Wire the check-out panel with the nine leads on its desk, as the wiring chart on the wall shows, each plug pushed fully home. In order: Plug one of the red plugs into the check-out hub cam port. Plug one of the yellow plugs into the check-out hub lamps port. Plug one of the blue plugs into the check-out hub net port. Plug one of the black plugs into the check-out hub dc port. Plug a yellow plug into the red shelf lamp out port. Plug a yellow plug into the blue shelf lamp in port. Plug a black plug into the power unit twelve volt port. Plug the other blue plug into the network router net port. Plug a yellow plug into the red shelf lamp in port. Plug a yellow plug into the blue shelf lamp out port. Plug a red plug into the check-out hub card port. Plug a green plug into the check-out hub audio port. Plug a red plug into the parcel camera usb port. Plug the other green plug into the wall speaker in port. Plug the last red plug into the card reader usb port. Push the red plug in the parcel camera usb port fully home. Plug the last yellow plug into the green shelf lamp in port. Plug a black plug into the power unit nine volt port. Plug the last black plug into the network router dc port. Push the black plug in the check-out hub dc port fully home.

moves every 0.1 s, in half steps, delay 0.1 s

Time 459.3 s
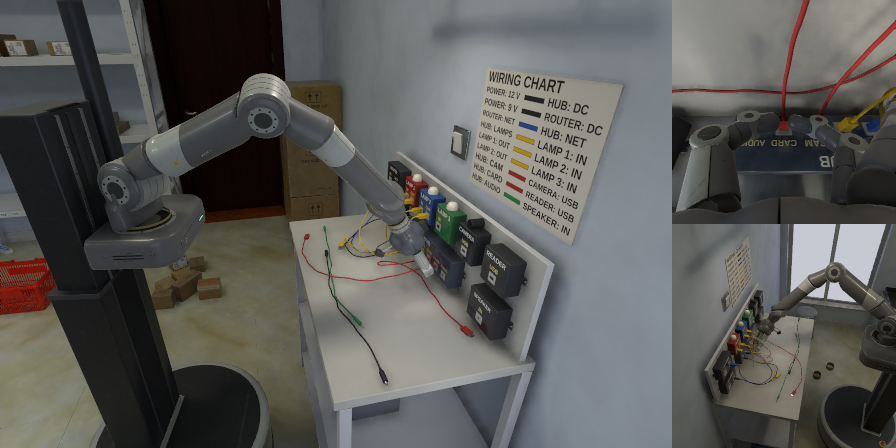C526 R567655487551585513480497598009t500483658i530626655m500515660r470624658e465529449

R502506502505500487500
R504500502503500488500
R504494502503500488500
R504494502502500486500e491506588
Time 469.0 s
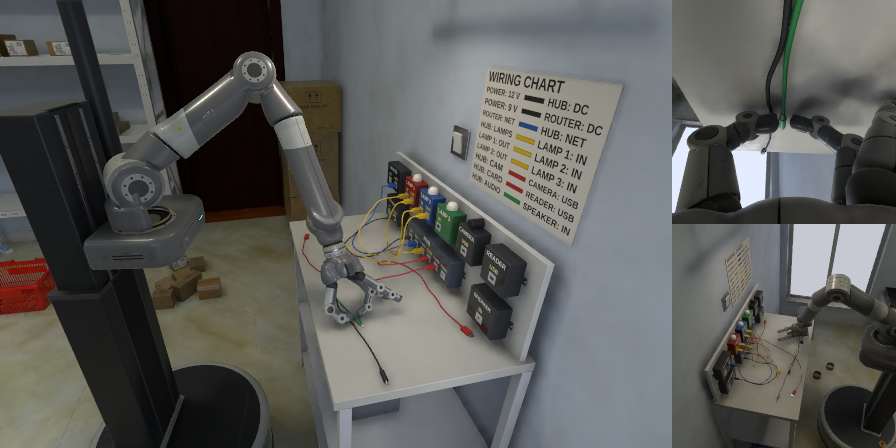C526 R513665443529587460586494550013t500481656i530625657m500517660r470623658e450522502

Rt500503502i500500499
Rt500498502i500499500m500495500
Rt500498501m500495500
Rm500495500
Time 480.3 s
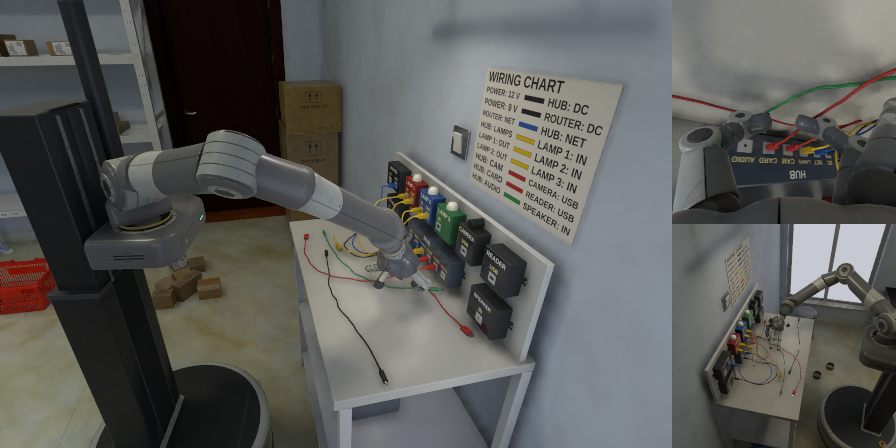C526 R553659476534585541430495571029t500473658i530625657m500525661r470625657e456548407

R506524503
R504520502
R504516500
R502512500
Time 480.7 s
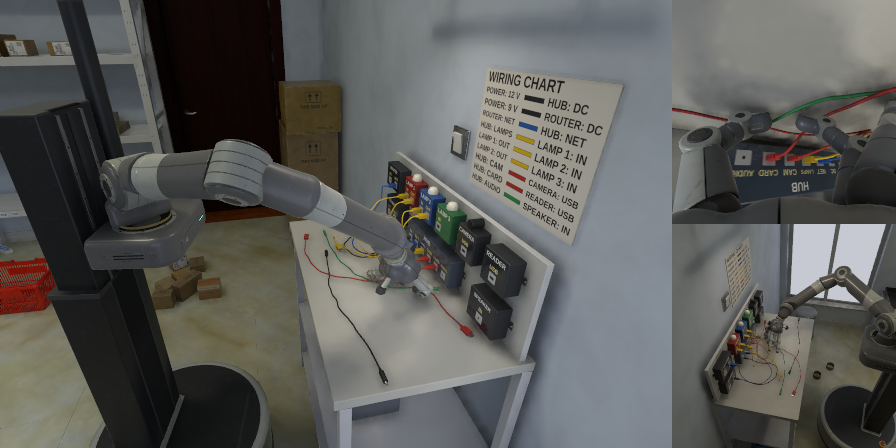C526 R555665477534585541430495571028t500473658i530626655m500525660r470625657e458553408

R500512502
hold
hold
Ri500497503
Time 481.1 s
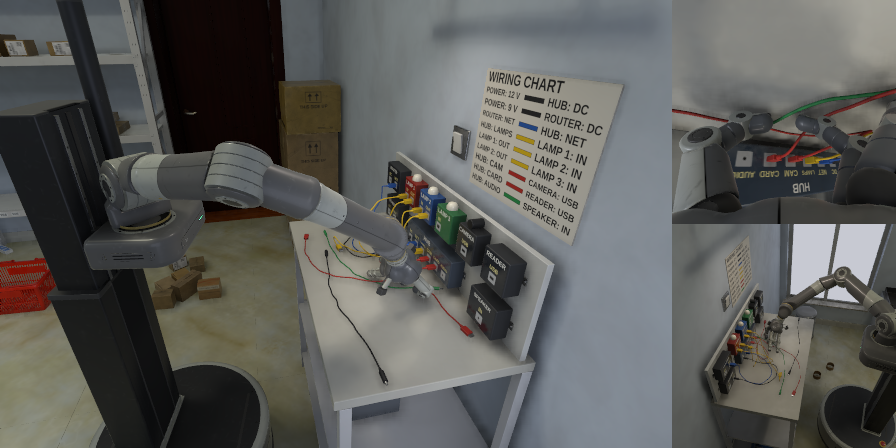C526 R555665477534585541430494571027t500474657i530627654m500525661r470625657e458554408

Rt500505501m500494499
hold
R498510502t500504501i500497503m500495500
Rt500503501m500495500
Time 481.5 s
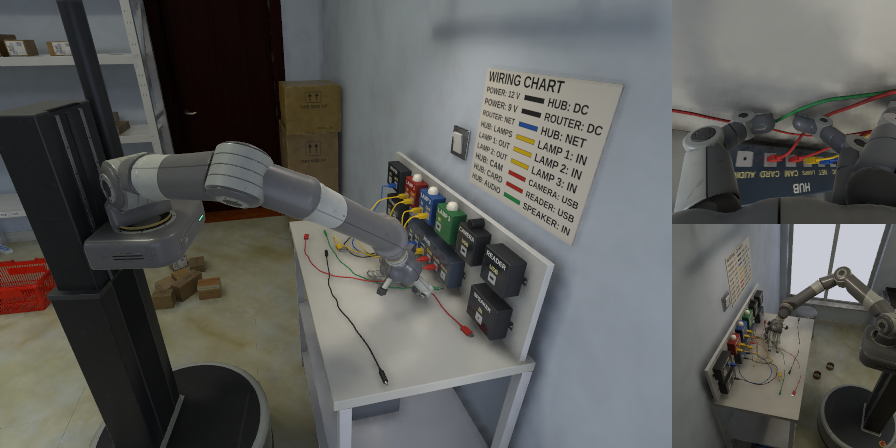C526 R555665476534585541430494571020t500477657i530628654m500520660r470625657e458554408

Rm500495500
Rt500502501m500495500
Rt500503501m500495500
Rt500504501m500495500
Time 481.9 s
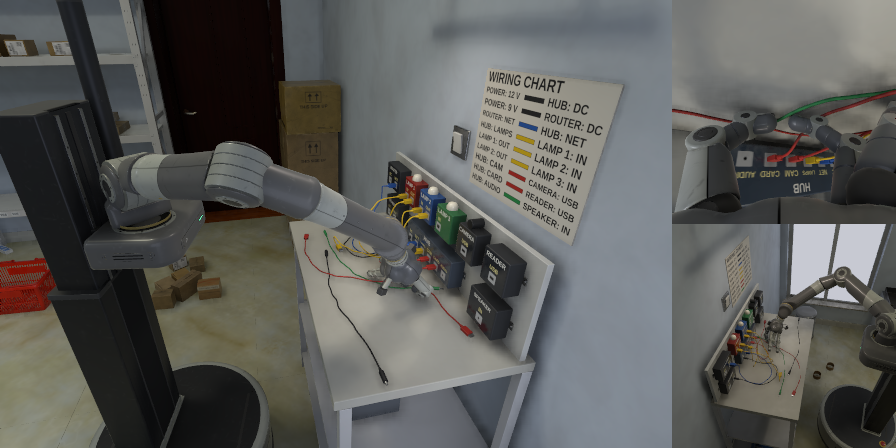C526 R555665476534585541430495571013t500479657i530628654m500515660r470625657e458554408

Rm500495500
Rt500504501m500495500
Rt500504500m500495500
Rt500504500m500495499
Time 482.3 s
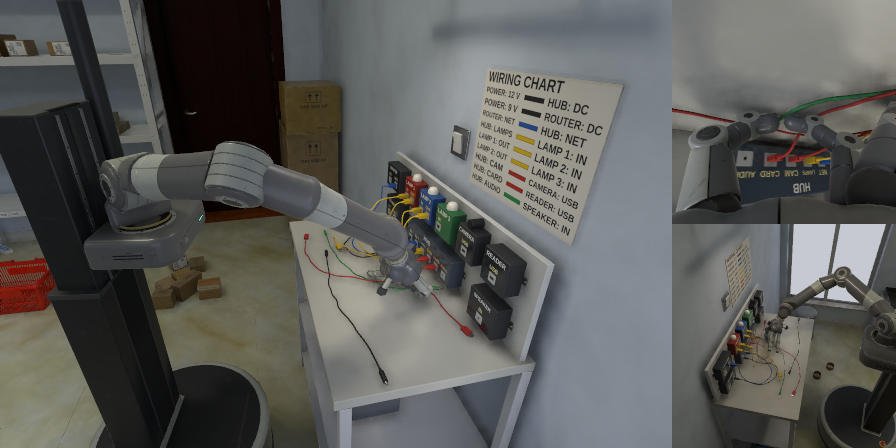C526 R555665476534585541430495571004t500483658i530628654m500510660r470625657e458554408

Rt500504500m500494499
Rt500504500
Rt500504501m500495500
Rt500505500
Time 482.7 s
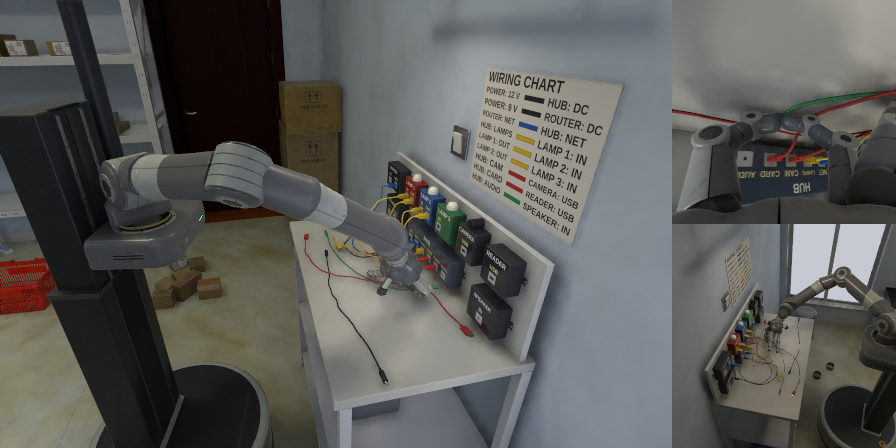C526 R555665476534585541430494571000t500485658i530628654m500506661r470625657e458554408

Rm500499499
Rt500503498i500496503m500493496r500499500
Rt500509495i500493506m500484490r500496503
Rt500513491i500492507m500476483r500493506
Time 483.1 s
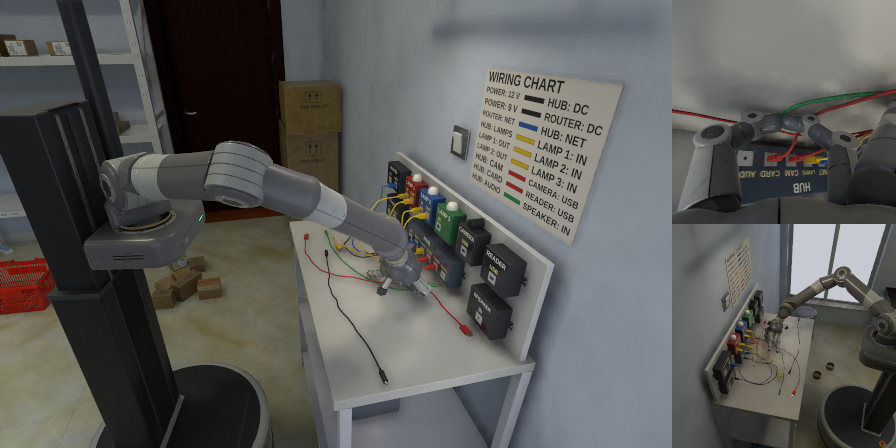C526 R555665476535585541430495571000t500486658i530628654m500506661r470623658e458554408

Rt500515491m500475482r500492506
Rr500492506
Rt500515490r500492506
Ri500493506r500492505
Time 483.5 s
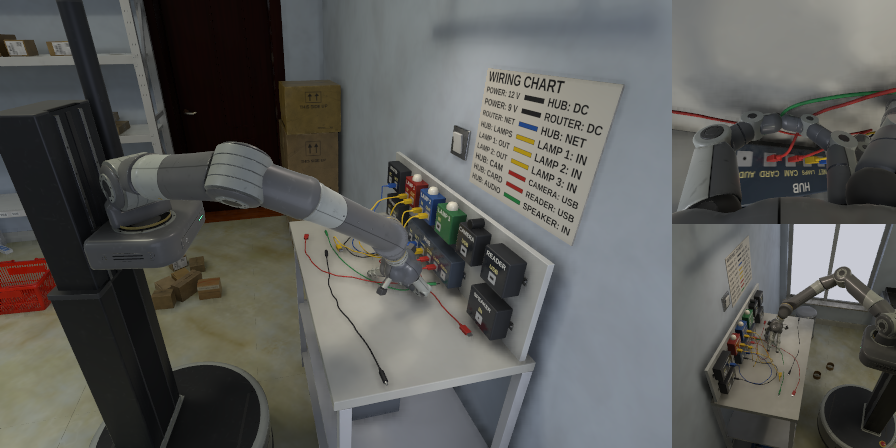C526 R555665477534585541430494571000t500486658i530626655m500505661r470614665e458554408

Rr500492505
Rr500492505
R496508500i500493506r500492505
R488502497498502498500r500492505
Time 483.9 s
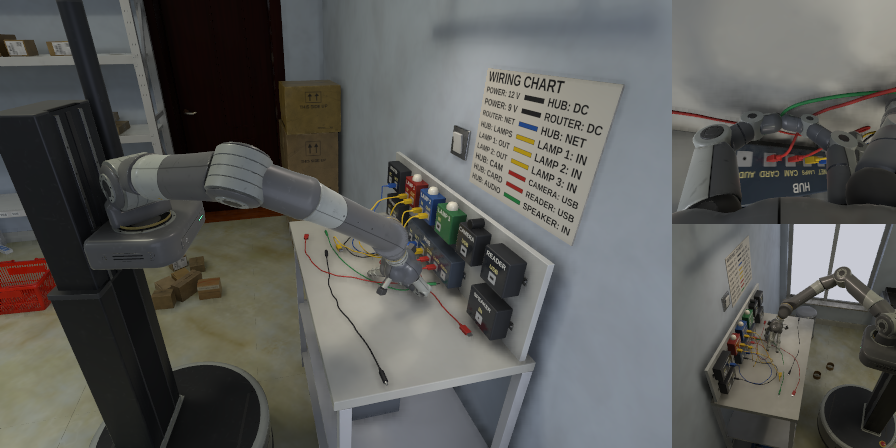C526 R555665477534585541430494571000t500486658i530626656m500505661r470605671e458554408

R475496493498506496500t500516490i500493506r500493504
R462492488496510497500i500493506m500475481
R456492485496514497500i500492506
R460492485498520496500i500492506
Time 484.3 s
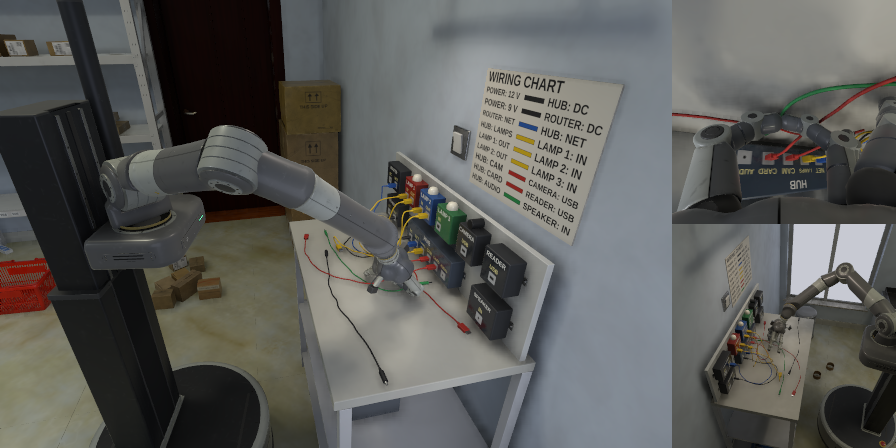C526 R549663475537585538434495575000t500487658i530620661m500505661r470598675e456547408

R466492484498524498500i500492506r500499500
R468490484498530498500i500492505
R470486482498532498500i500492505r500499500
R470484482498534500500i500492505r500498500
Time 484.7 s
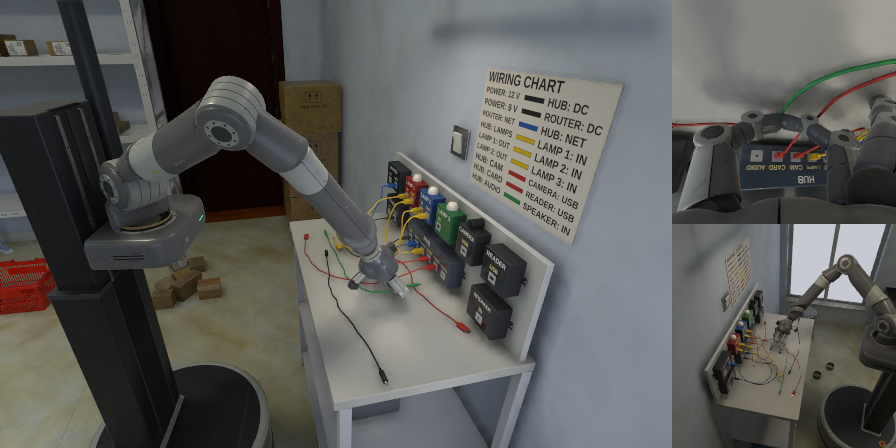C526 R541661471544585529451495587000t500487658i530611667m500505661r470596676e455529420

R471484479498536500500i500492505
R476486481498536500500i500492505
R480490484498534500500i500492504
R486496486498534500500i500491504
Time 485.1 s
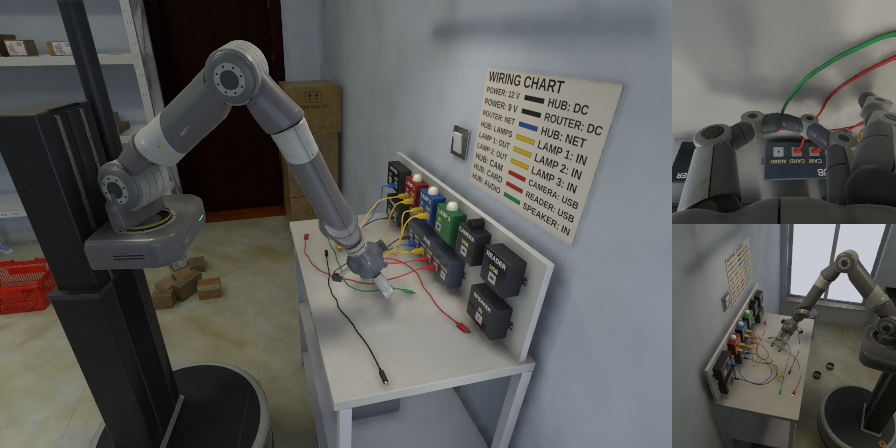C526 R536658467551585517476495597000t500487658i530602673m500504661r470594676e453514444

R491500489496536500500
R493502493496536500500
R493504495498534500500
R493506493498534500500
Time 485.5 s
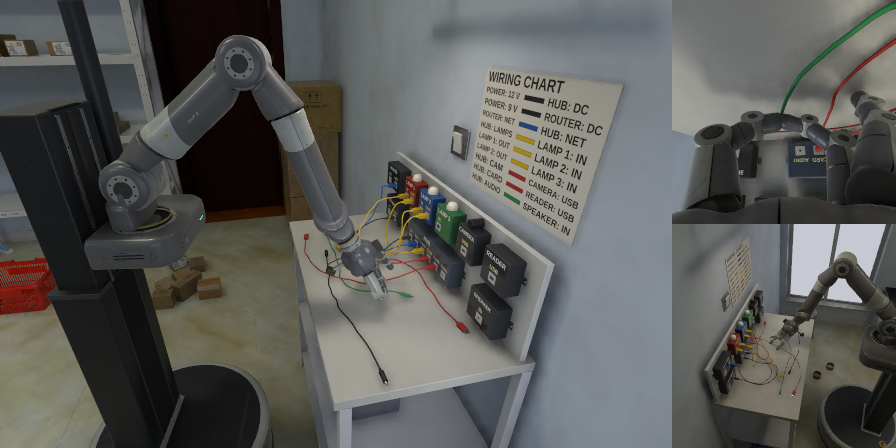C526 R534658464553585502502496600000t500487658i530595676m500504661r470594676e453511464

R493506493498536502500
R495504495498536502500
R495506493498536500500
R493506493498536500500
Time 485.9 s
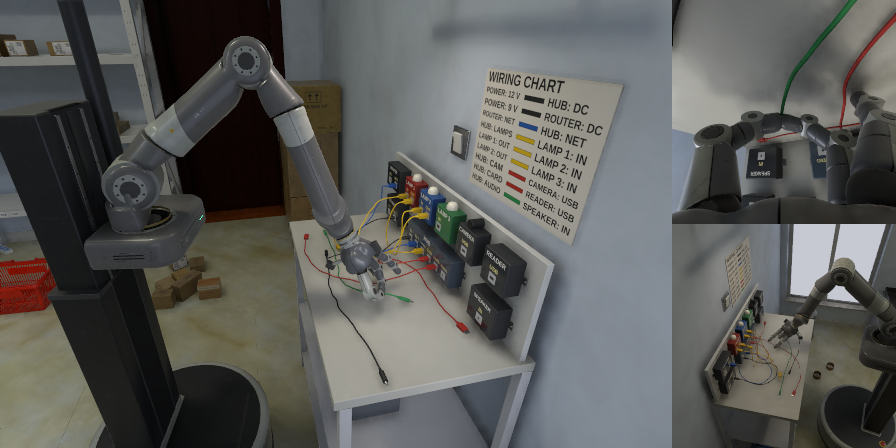C526 R533658462552585488529496596000t500487658i530594676m500504661r470594676e451512481

R493506495498534500500
R493506493498534502500
R495506493498534502500
R497504494498532500500
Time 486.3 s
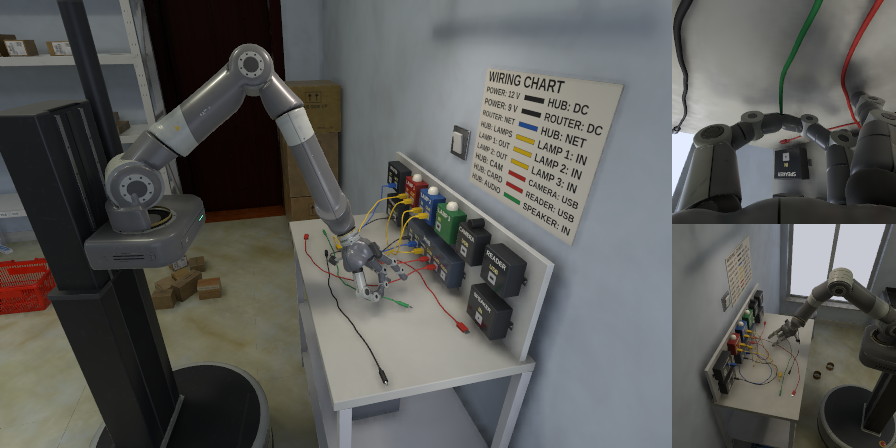C526 R531659460547585477550496586000t500487658i530594676m500504661r470594676e449517497

R496508497498526500500
R498512496498518500500
R498516496498514500500
R500524496498512502500
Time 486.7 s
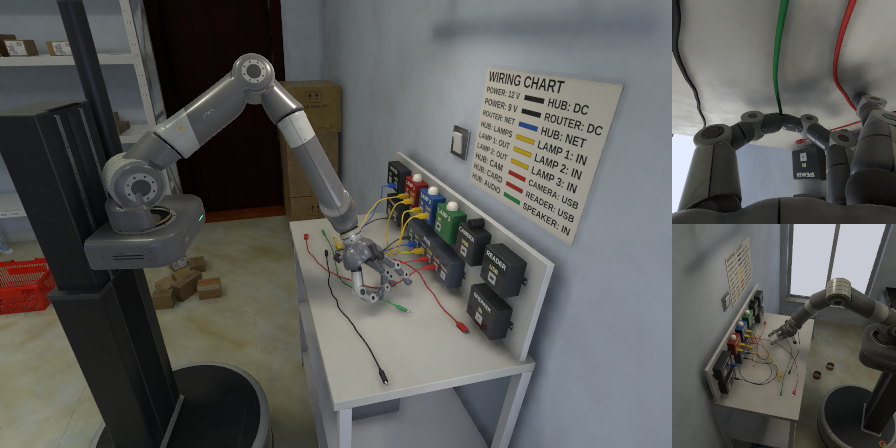C526 R531660458542585467567495574000t500487659i530597675m500504661r470594676e447523508

R500530496498510502500
R502536496497510504500i500495503
R500534498493508507500i500495503
Ri500494504
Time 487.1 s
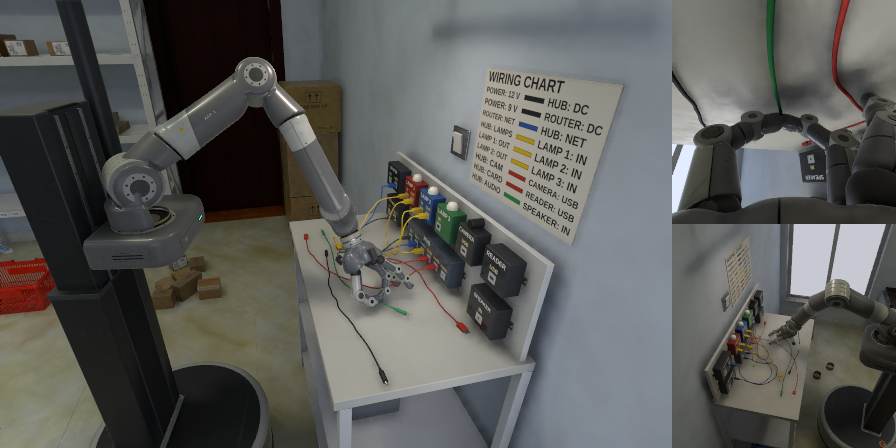C526 R531662458542585468572491569000t500487659i530605671m500504661r470594676e449525508

hold
R500526498i500492504
hold
hold
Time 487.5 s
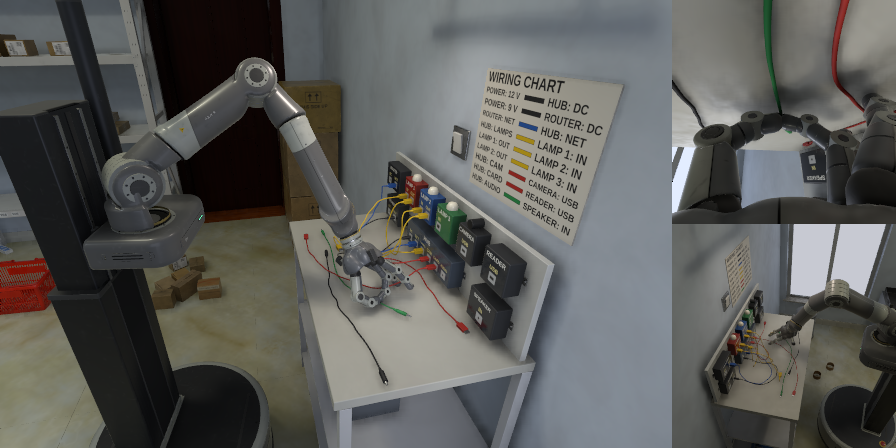C526 R531663458543585468572490568000t500487659i530606670m500504661r470594676e449526508

Rt500515490i500496503m500478483r500502499
Rt500506494i500501500m500492491r500513494
Rt500495499i500511493m500509498r500519490
Rt500489501i500516489m500517499r500523486
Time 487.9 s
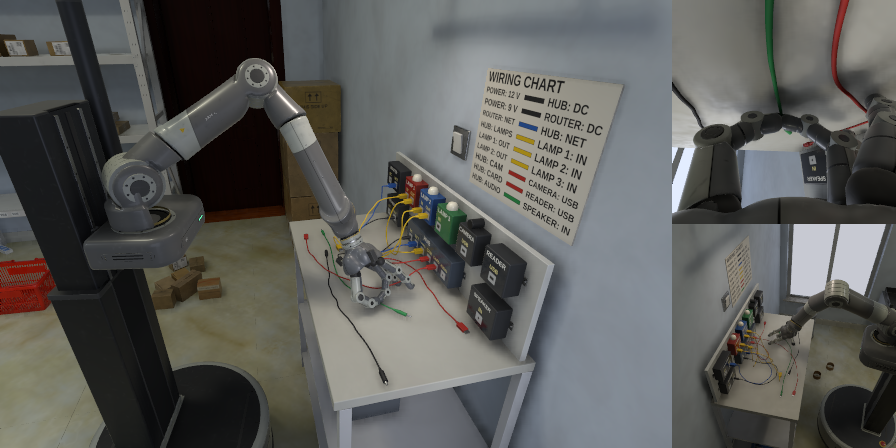C526 R531663458542585467572490568000t500487658i530611667m500505660r470602673e449526508

Rt500488501m500518501r500518487
Rt500492500i500508494m500511501r500512490
Rt500496500
Rt500497501
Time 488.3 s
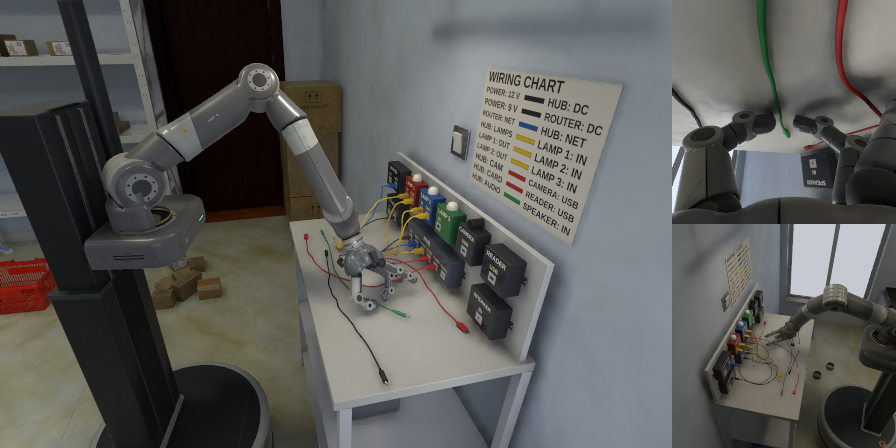C526 R531665458540585465573494568021t500477657i530628654m500522660r470623658e449529511

hold
hold
R498502500t500498502i500498502
R498490500
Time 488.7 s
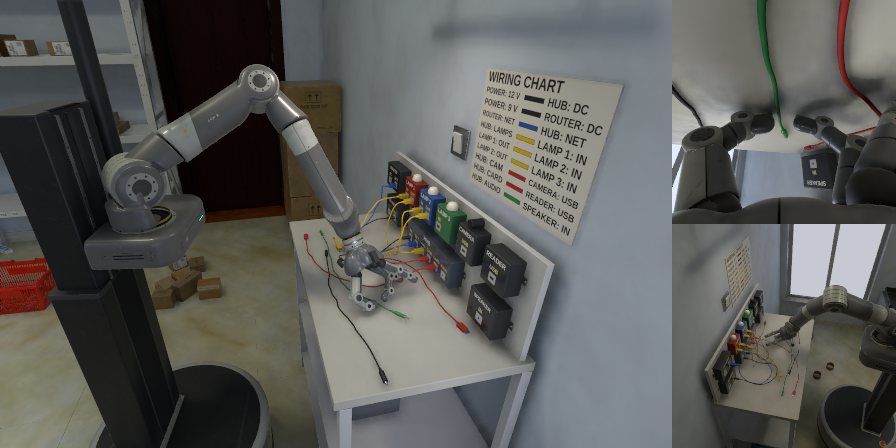C526 R531665458539585464573495568023t500476657i530628654m500522660r470624657e449530512

R500478498t500500501i500497502
R505466495498496502500t500501500
R513464490500490502500
R522468481502484504500t500501499i500502498
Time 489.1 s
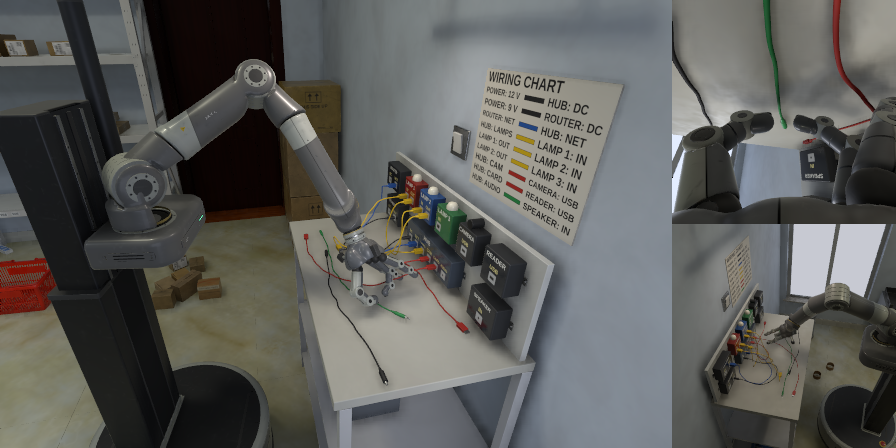C526 R532659457539585464571496570023t500475659i530622660m500522660r470624657e447527512

R527474477502480504500i500503497
R528478480502480502500i500503497
R522482485502484502500i500503497
R515488490502490502500i500503497
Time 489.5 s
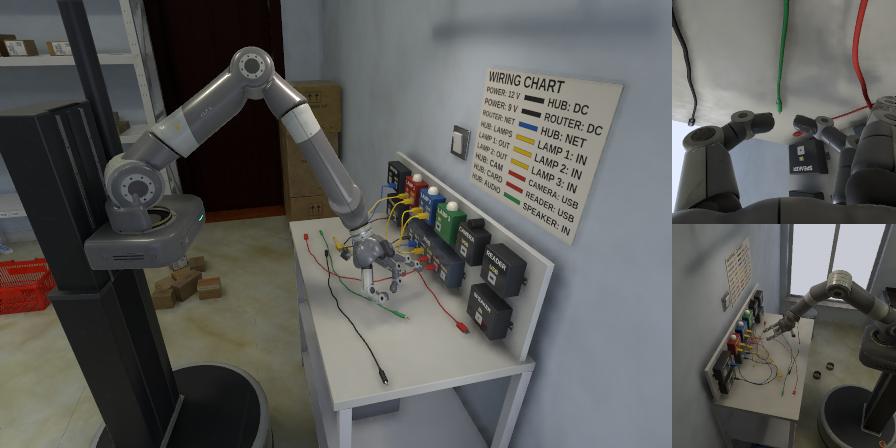C526 R537654453542586471561497579023t500476658i530619662m500522660r470624657e449519499

R509492493502494500500i500503497
Ri500503497
R502498498i500503497
Ri500504496
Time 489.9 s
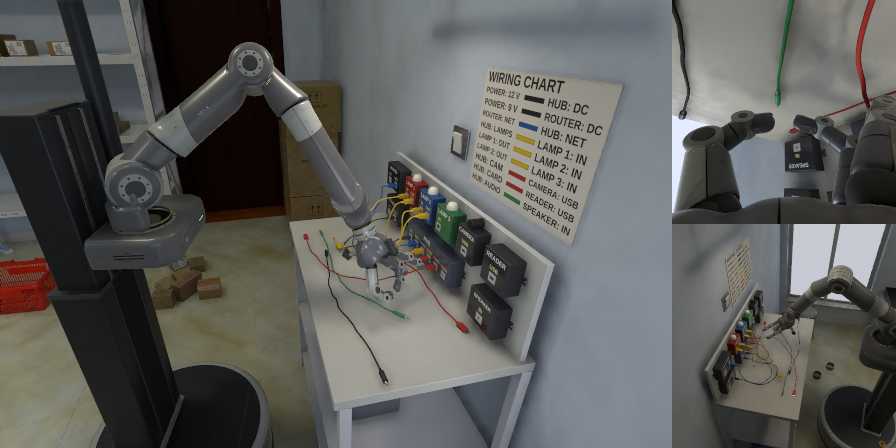C526 R539652452543586474558496582023t500476658i530617663m500522660r470624657e450516493

Ri500506494
Ri500508492
Ri500509491
Ri500505495
Ri500503497
Ri500505496r500502499
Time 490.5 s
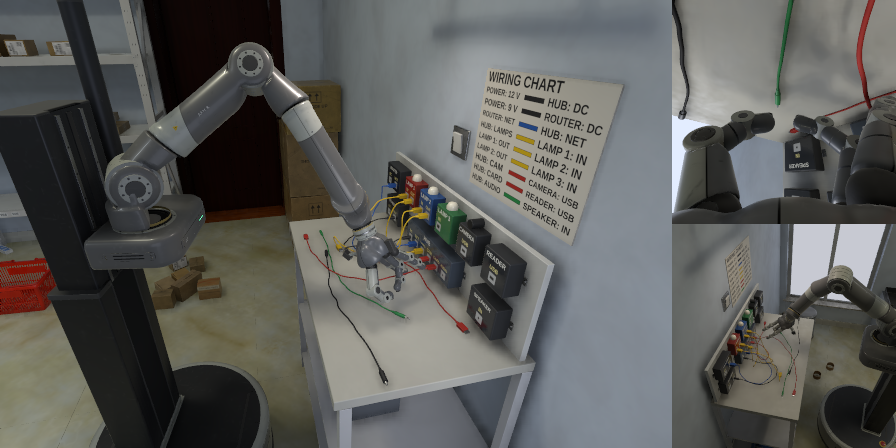C526 R539652452543586474558496582023t500476658i530619662m500522660r470624657e450516492

Ri500505496
hold
Ri500505496
Ri500505495
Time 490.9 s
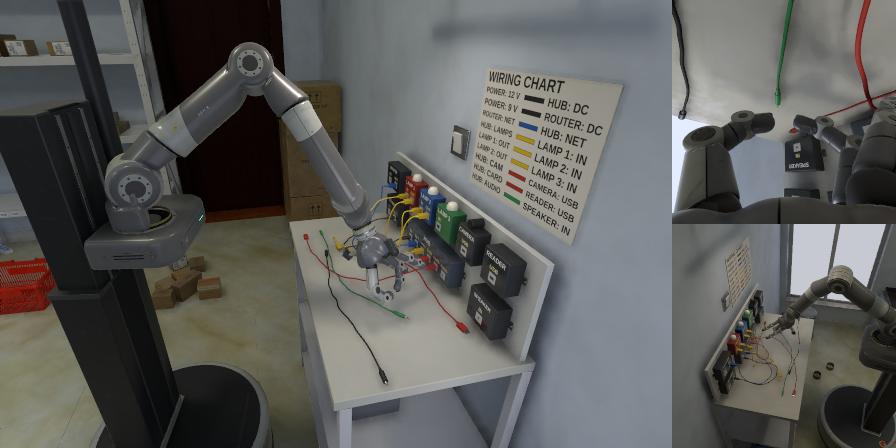C526 R539652452543586474558496582023t500476658i530622659m500522660r470627655e450516493

hold
Ri500505495
hold
hold
Ri500504496
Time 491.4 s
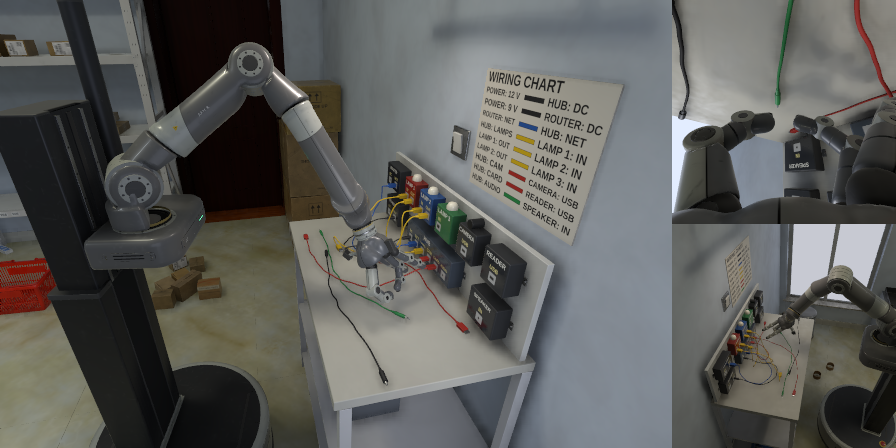C526 R539652452543586474558496581023t500476658i530625657m500522660r470626655e450516492

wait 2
R502512496
R505524489
R508536485500502500500
R510542483502502500500
